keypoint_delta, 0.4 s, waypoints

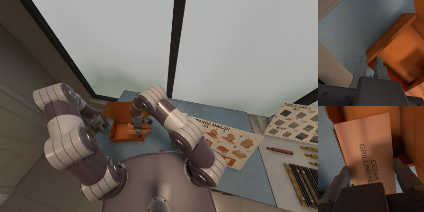R -150 742 353, -7 100 0, -2 -1 100, 89. L -386 729 322, 0 100 0, 84 0 55, 18. Base. Camera 862, 0 80 60, 100 0 0

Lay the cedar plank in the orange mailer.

R402503524499500508494500489 L500500500 B500500500
